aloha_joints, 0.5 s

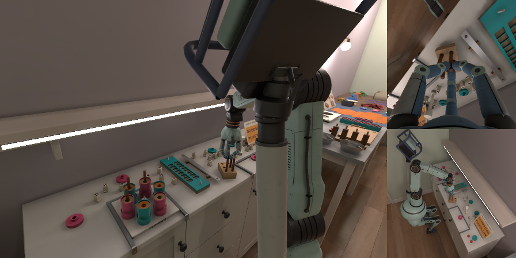R joints 25 -7 113 6 62 -42, 338 -144 122, 1 0 -100, 97 24 0, 6, tips 0 -11 146, 9 5 146, -10 6 146. Torso joints 88. Base. Camera -148 510 573, 70 -61 -38, -64 -76 5
[0.442, -0.124, 1.971, 0.107, 1.086, -0.725, 0.04, 0.000, -0.011, 0.146, 0.009, 0.005, 0.146, -0.010, 0.006, 0.146, 0.088, 0.000, 0.000, 0.000]

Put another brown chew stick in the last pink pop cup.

[0.291, -0.200, 1.874, 0.065, 1.252, -0.549, 0.00, 0.000, -0.004, 0.142, -0.001, -0.001, 0.140, 0.000, 0.000, 0.140, 0.088, 0.000, 0.000, 0.000]
